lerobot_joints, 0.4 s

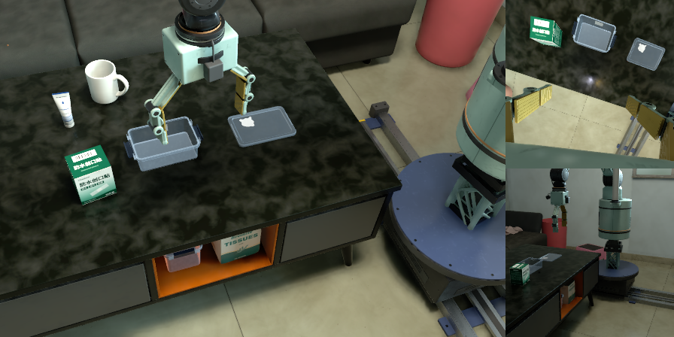R joints -73 49 95 0 35 73, 270 796 292, 0 0 -100, 0 -100 0, 176. Torso joints 53. Base. Camera -472 1167 1117, 54 -37 -76, -52 -85 5
{"j1.pos": -73.3, "j2.pos": 49.3, "j3.pos": 95.2, "j4.pos": -0.2, "j5.pos": 35.5, "j6.pos": 73.5, "grip.pos": 100, "t1.pos": 52.9, "forward.pos": 0.0, "left.pos": 0.0, "turn_left.pos": 0.0}

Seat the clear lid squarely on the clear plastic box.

{"j1.pos": -73.3, "j2.pos": 49.3, "j3.pos": 95.2, "j4.pos": 0.0, "j5.pos": 35.5, "j6.pos": 73.3, "grip.pos": 100, "t1.pos": 52.9, "forward.pos": 121.3, "left.pos": -24.3, "turn_left.pos": 3.8}
